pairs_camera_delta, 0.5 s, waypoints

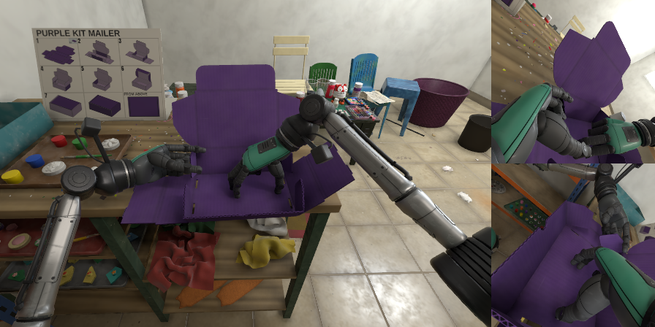R 28 63 534, -2 77 64, -100 2 -6, 80, tips 15 -1 124, 24 94 125, 6 95 125, -10 40 66, -21 39 59. L -106 -10 513, 99 7 11, 7 43 -90, 58, tips 15 3 125, 17 -97 126, 6 -44 74, -10 -40 66, -22 -39 60. Base. Head -2 26. Camera 1205, 1 -77 -64

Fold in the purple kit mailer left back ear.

R: position x=+1 y=+9 z=+7 rotation rx=-0.7 ry=+0.1 rz=+0.0 grip=-4 thumb thumb_x=+2 thumb_y=+5 thumb_z=+1 index index_x=+0 index_y=+0 index_z=+0 middle middle_x=+0 middle_y=+1 middle_z=+1 ring ring_x=+0 ring_y=+0 ring_z=+0 little little_x=+0 little_y=+0 little_z=+0 | L: position x=+2 y=+30 z=-17 rotation rx=+4.3 ry=+0.4 rz=+0.5 grip=-1 thumb thumb_x=+0 thumb_y=+0 thumb_z=+0 index index_x=-3 index_y=+0 index_z=-1 middle middle_x=+0 middle_y=+0 middle_z=+0 ring ring_x=+0 ring_y=+0 ring_z=+0 little little_x=+0 little_y=+0 little_z=+0 | base forward=+0 left=+0 turn_left=+0.0
